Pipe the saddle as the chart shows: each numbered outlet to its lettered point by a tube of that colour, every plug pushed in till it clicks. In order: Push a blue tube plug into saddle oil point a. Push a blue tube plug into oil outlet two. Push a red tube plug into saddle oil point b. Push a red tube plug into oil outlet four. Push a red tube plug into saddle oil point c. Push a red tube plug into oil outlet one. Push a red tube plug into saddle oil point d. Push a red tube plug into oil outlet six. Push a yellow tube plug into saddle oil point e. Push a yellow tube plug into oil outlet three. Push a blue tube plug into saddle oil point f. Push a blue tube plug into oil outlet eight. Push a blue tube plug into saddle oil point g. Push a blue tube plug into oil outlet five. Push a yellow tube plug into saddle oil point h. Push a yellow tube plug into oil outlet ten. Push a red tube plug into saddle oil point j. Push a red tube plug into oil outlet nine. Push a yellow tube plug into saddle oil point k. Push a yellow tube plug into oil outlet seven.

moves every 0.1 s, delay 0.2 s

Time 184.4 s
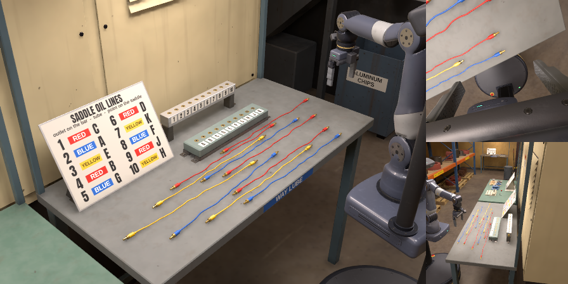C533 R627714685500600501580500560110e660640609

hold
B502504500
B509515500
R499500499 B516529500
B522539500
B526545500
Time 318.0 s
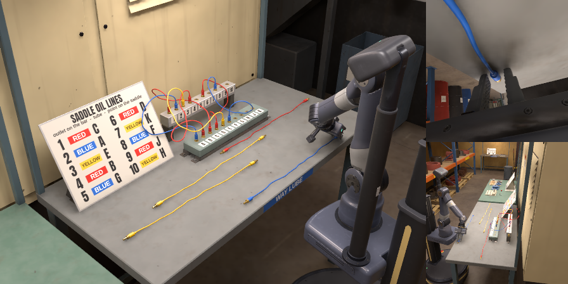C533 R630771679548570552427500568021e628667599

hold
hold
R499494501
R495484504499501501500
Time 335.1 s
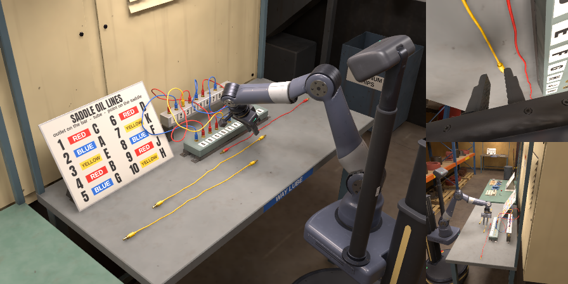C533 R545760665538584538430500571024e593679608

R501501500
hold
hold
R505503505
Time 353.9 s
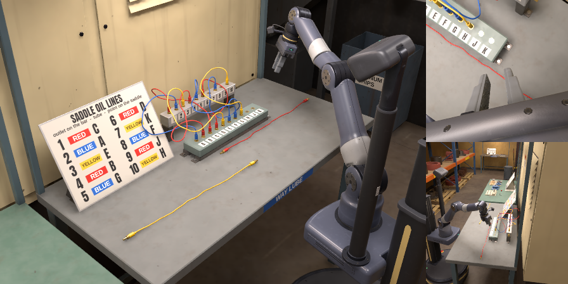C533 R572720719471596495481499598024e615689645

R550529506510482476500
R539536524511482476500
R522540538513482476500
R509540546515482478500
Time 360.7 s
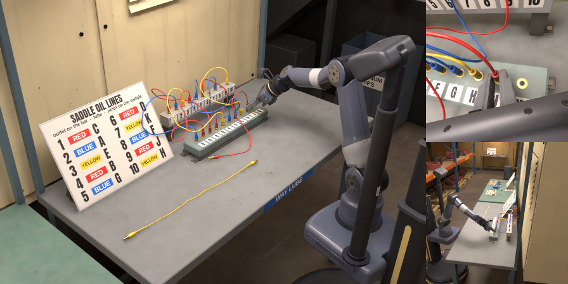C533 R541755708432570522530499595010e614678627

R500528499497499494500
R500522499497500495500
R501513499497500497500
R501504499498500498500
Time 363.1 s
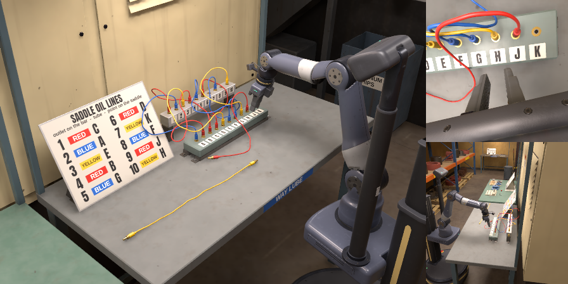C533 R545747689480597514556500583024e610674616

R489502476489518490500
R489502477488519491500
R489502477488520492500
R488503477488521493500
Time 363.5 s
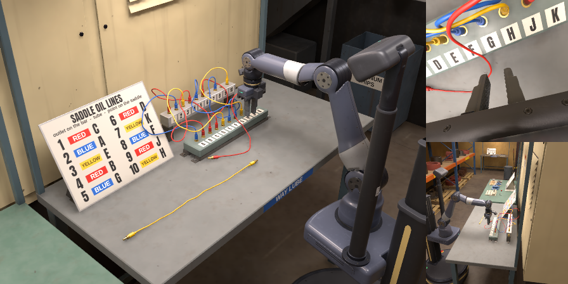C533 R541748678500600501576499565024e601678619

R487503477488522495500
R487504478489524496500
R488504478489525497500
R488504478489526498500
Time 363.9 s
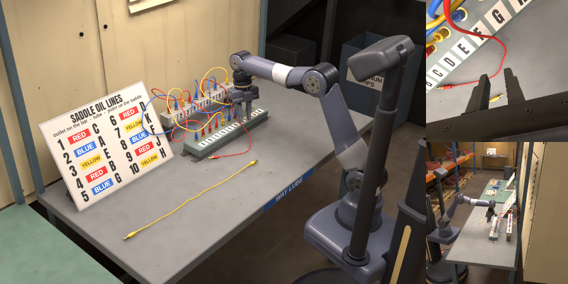C533 R535749668508598481592500538024e594684623

R488504479490527500500
R487505478490528501500
R487505479491529502500
R487506480492531502500
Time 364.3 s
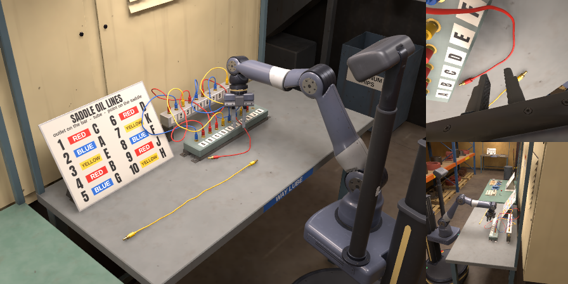C533 R529751659500593464600500499024e592685624

R487507481493532503500
R487509482494532504500
R488511483495533504500
R489513486496534504500
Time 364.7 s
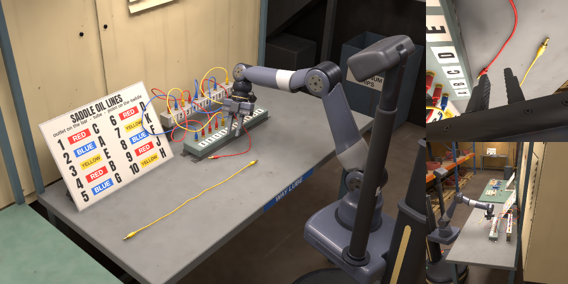C533 R523754650479588457589500455024e597681621

R491514490497533504500
R494513495498529503500
R496509498499519502500
R498506499500509501500
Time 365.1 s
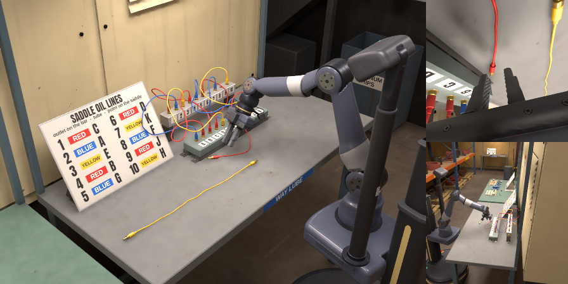C533 R518760644454583469556500417024e604675613

hold
hold
R501499501
hold
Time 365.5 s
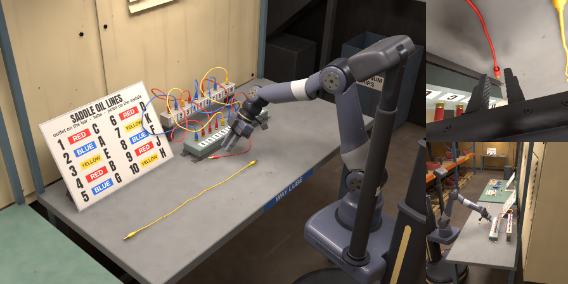C533 R516764643448582477540500408024e605674611

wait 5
R497503499500504500494
R492506497500509500500
R488508494500511500500
R487509493500510501500
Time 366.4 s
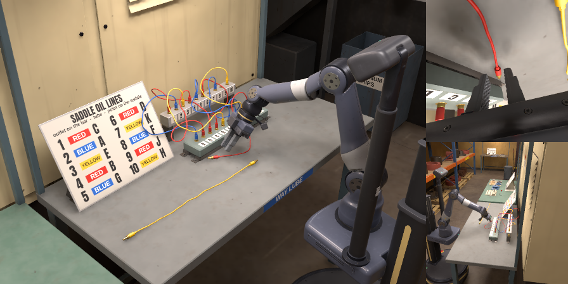C533 R516764643447582478538500407021e605674610

R487511494500506501500
R488510495500502500500
R491509497
R496506499
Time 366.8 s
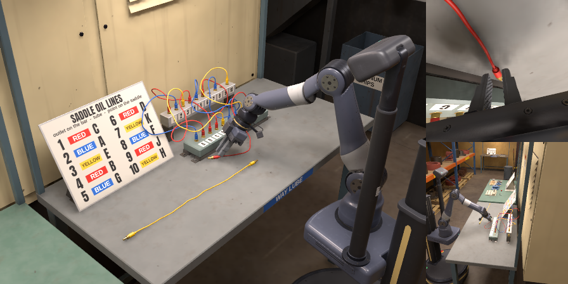C533 R510768640444582485525500403018e602675609

R499504500
R501502500
R501502500
hold
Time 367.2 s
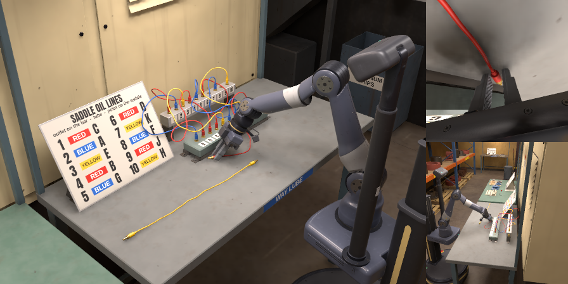C533 R507771640444582486525500403018e599676610

R501502500500500500482
hold
R501502499
hold
hold
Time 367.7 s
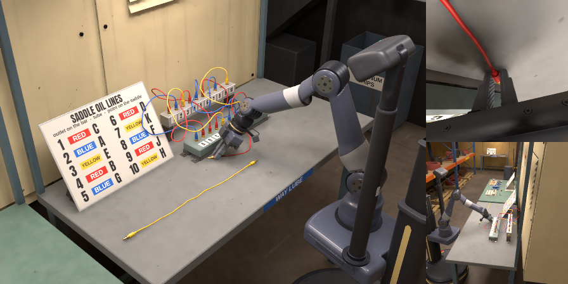C533 R507771640444582486525501403011e599676610

hold
R501496499
R501488499500498499500
R501474500501492497500
R503464502502485494500
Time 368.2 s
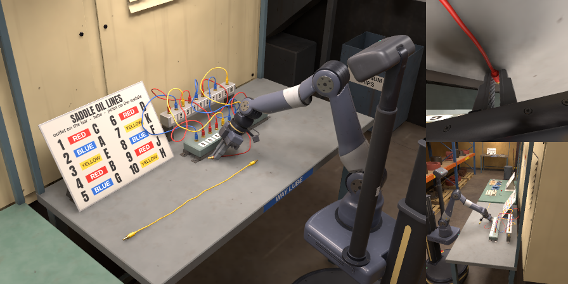C533 R507771640444582486525500403010e599676610

R505460506504477490500
R508460510506471488500
R510461514508468488500
R512461517510468488500
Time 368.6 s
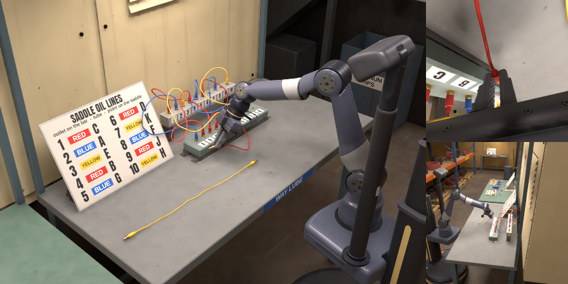C533 R508757641456587478545501411010e600676610

R513464519511469489500
R514467521512469491500
R513469526514469493500
R512472530514471495500
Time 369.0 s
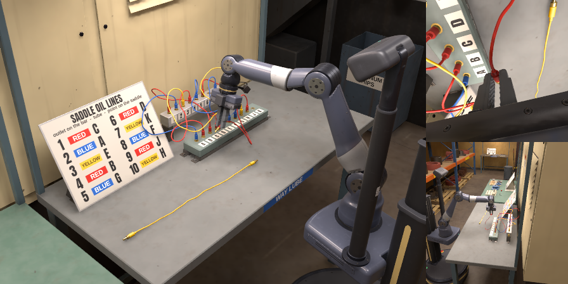C533 R512740648483596478581500441010e593681615

R510475534514472496500
R508478537515472497500
R505482539516473499500
R504484540516473501500
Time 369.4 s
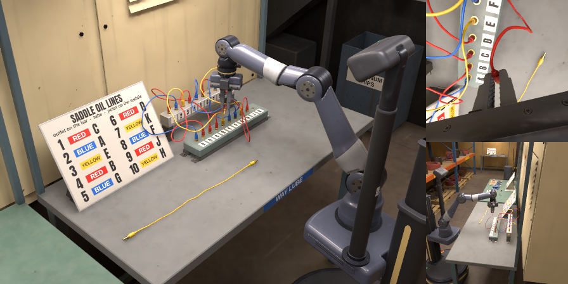C533 R517728661499600495599501483010e587685618

R503486541515474503500
R502487542515475504500
R501489543515475505500
R500490543514475507500
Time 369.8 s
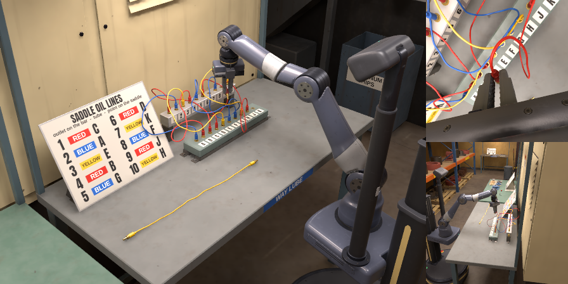C533 R519721679495598517597501524010e587687621

R499491543513476509500
R499493544513477510500
R498496544512477510500
R497499543511478511500
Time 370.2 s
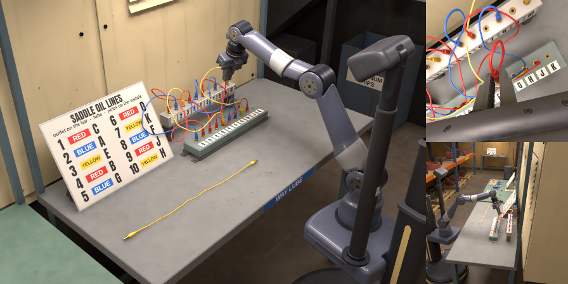C533 R518717698477592532581500558010e593685625

R497503544510479513500
R497508542509480514500
R496517538508480514500
R495525531507481514500
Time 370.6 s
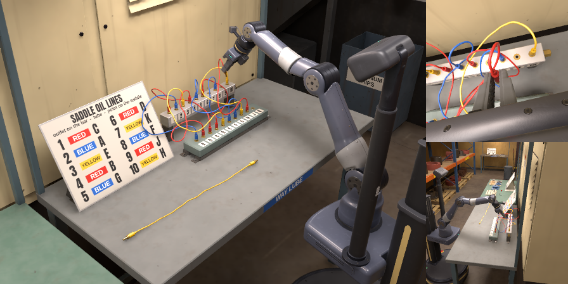C533 R516717718451580534557500582010e597687633

R496528520505482514500
R498527510504484513500
R499518503503490508500
R500511501502495504500
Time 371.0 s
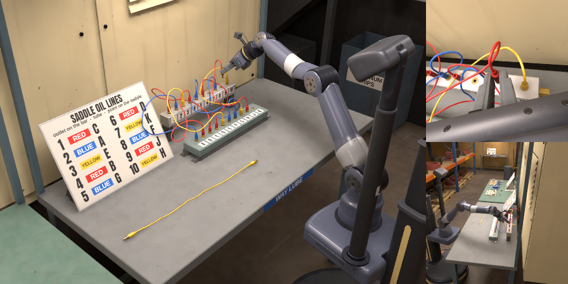C533 R514727732427564523531501595010e600695645

R500505499
hold
hold
hold
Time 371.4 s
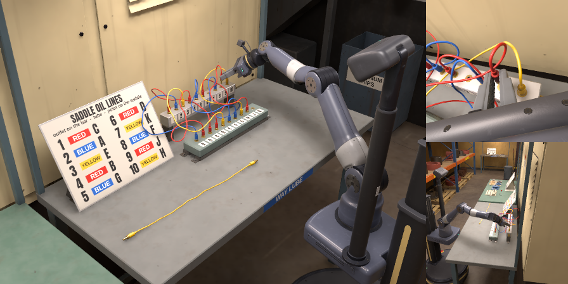C533 R514733733420557518521500598010e601698648

hold
R500499498
hold
hold
hold
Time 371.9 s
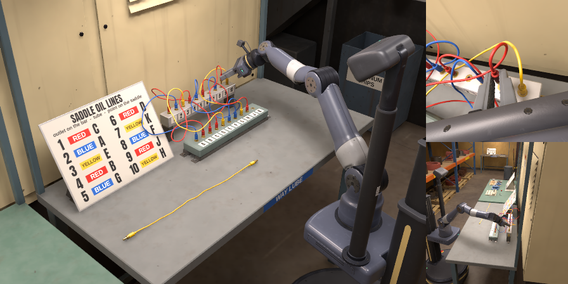C533 R513733733420558518521500598010e601697648

R501505499
R501511499
R501511499
R501508499
R501508499
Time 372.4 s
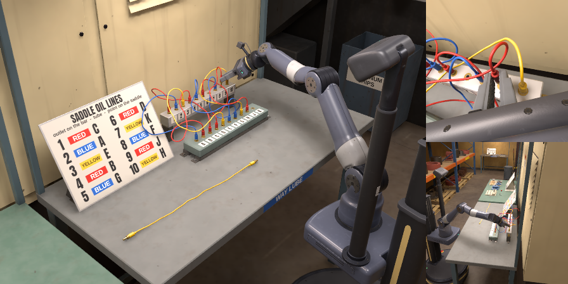C533 R513736732420557518521500598010e601697648

R501511499
R501516499499500498500
R500520500498500496500
R500523500498500495500
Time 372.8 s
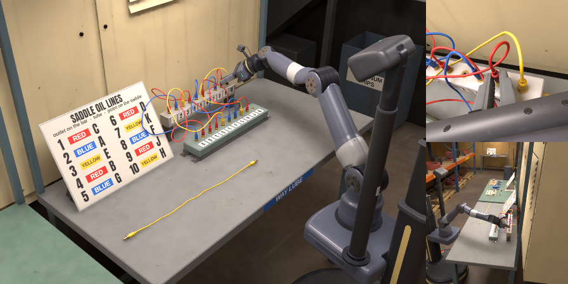C533 R514738732419556518521499598010e601697648

R500528499498499494500
R499528499
R499526500
R500513499497500496500
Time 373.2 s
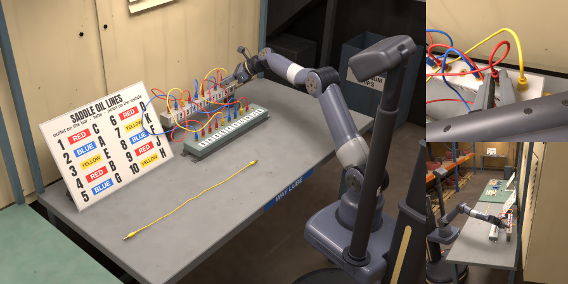C533 R514740732420556519521498598010e601698648

R501503499498500498500
R501499499499500499500
R501496499
R501495499
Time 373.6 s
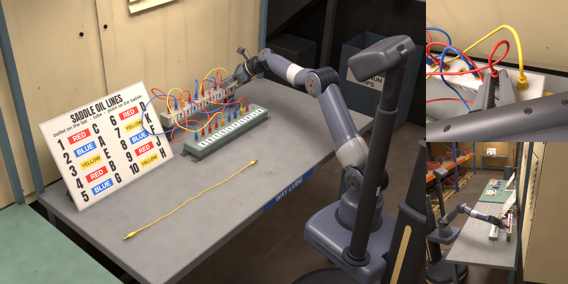C533 R513741732420557518522499598010e601698648

hold
R501495499500500501500
hold
hold
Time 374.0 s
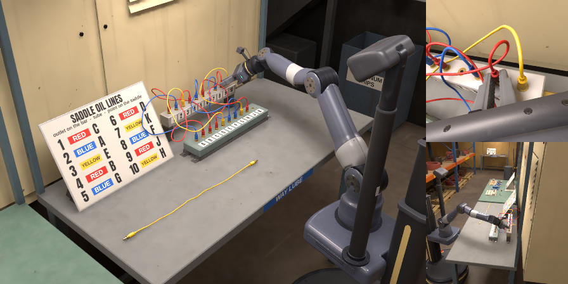C533 R513741732420558517521500598010e601698648

R501496499500500501510
R502496499500500501509
R506493498
R510487497
R517473488
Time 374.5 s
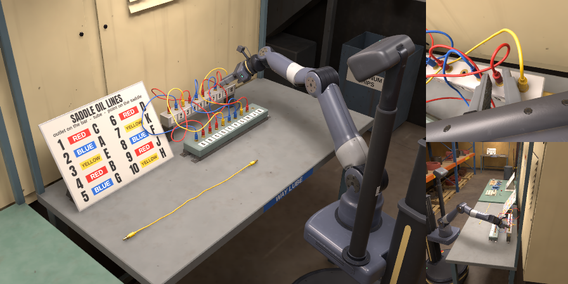C533 R514739732420557518521500598019e601697648

R521463478500501499500
R518463463499505496500
R512472451498510492504
R506482443496513488500
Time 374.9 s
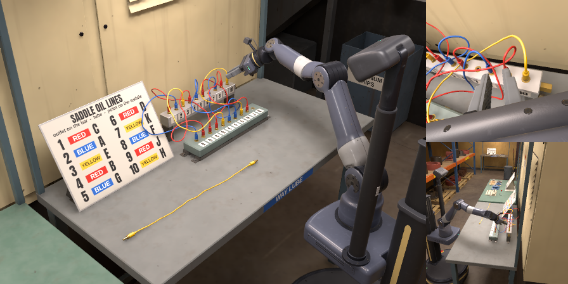C533 R521726726421558519523500597019e606689642

R502488439494516486500
R499494439494517486500
R497497440493517487500
R495500439492518487500
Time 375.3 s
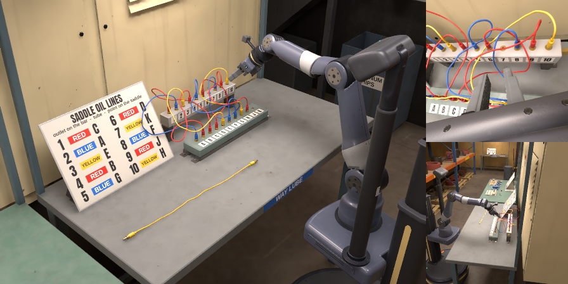C533 R523719700438572530543500590023e611675619

R494502440491518488500
R492504441490517489500
R491504441489517489500
R489506441488518490500
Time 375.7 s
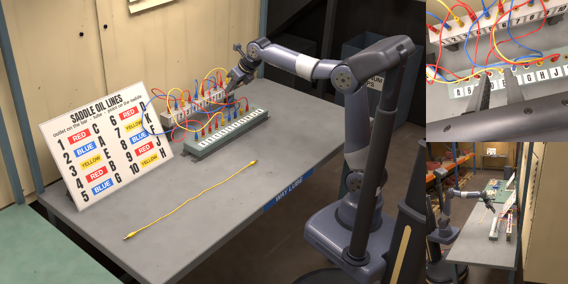C533 R520719674461586534566500575023e612670605

R487507440488518491500
R486508442487517492500
R484510442486518492500
R482511442486518493500
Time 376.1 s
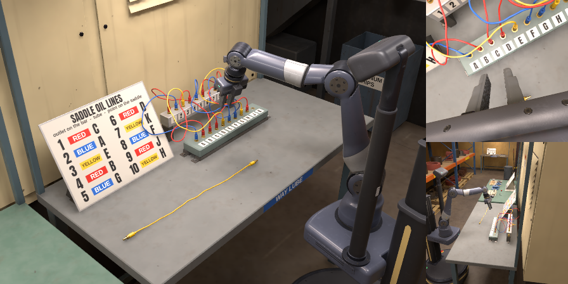C533 R515722647482595527583500555023e605672600

R480512443486517494500
R478513445485517495500
R476514446485518497500
R474516447484518498500
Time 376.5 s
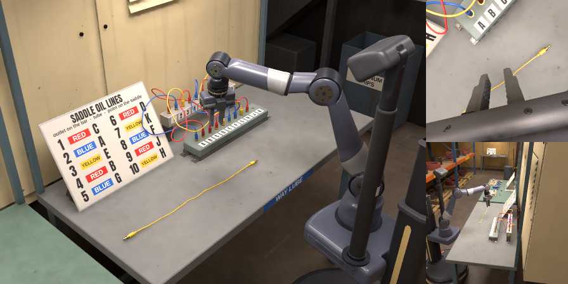C533 R507727622497599510595499531023e592677598

R473517449484517498500
R471518451484517499500
R469519451484518501500
R468519454485518502500
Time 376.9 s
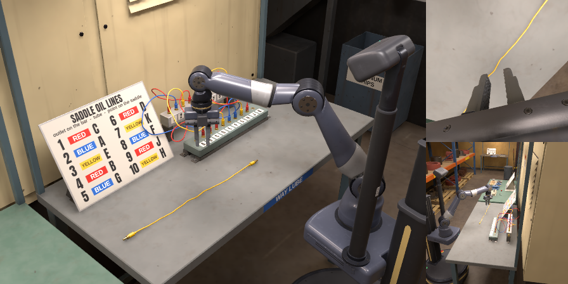C533 R495734599501599487600499505023e580685595

R467520455485518503500
R466521455485518504500
R465521455485518505500
R465521457486517506500
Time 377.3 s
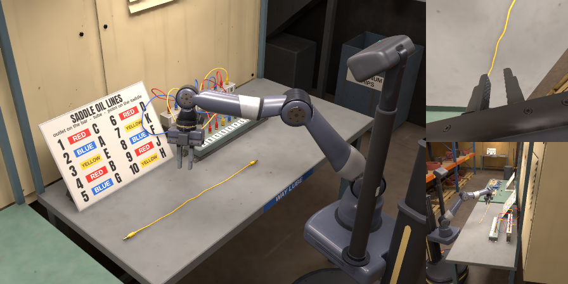C533 R481743578493594467597500478023e571692592

R465521458486518507500
R465522458486518508500
R465522460487518509500
R469520467489517509500
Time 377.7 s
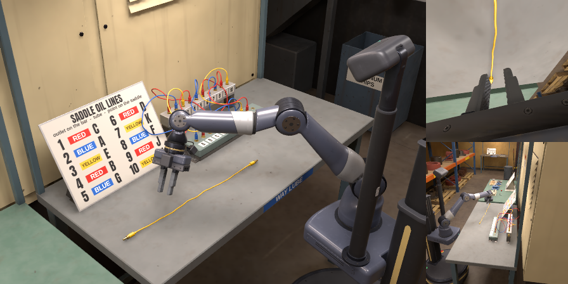C533 R466753558475584452588500453023e566697588

R474517474490515508500
R481512483494509506500
R489507490497504503500
R495503497499502502500
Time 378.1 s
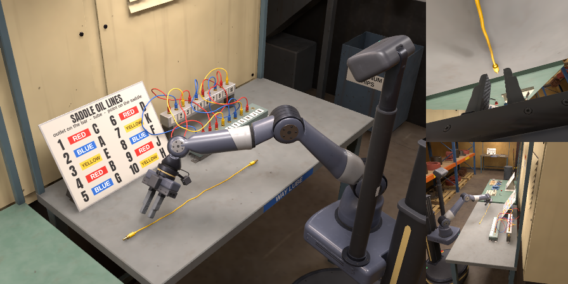C533 R453761544455572448576499435023e563701582

hold
hold
hold
hold
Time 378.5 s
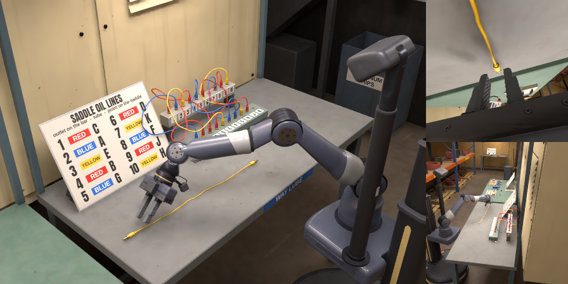C533 R451763542452571448574500433023e561703580

hold
R501499501
hold
R501499501
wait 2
R491507490500504500500
R482514480500507500500
R483516480500505500500
R488511488
